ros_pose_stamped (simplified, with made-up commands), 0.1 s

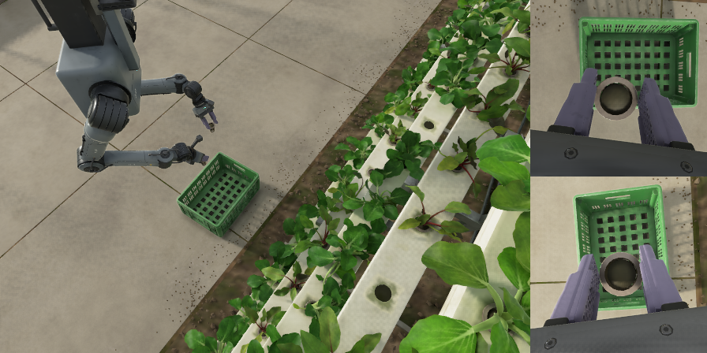R 249 -37 627, 33 42 -85, 79 -61 0, 40. L 308 161 628, 28 -36 -89, -79 -61 0, 41. Base. Camera 457 -1075 2096, 5 51 -86, 99 -14 -3
right_pose: {position: {x: 0.2492, y: -0.0366, z: 0.6273}, orientation: {x: -0.863, y: -0.422, z: -0.248, w: 0.121}}
right_gripper: {position: 0.0400}
left_pose: {position: {x: 0.3082, y: 0.1608, z: 0.6280}, orientation: {x: 0.873, y: -0.427, z: 0.214, w: 0.104}}
left_gripper: {position: 0.0411}
base: {forward: 0.0000, left: 0.0000, turn_left: 0.000}

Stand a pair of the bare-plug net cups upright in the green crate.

right_pose: {position: {x: 0.2494, y: -0.0366, z: 0.6145}, orientation: {x: -0.863, y: -0.422, z: -0.249, w: 0.121}}
right_gripper: {position: 0.0370}
left_pose: {position: {x: 0.3083, y: 0.1608, z: 0.6149}, orientation: {x: 0.873, y: -0.427, z: 0.214, w: 0.104}}
left_gripper: {position: 0.0370}
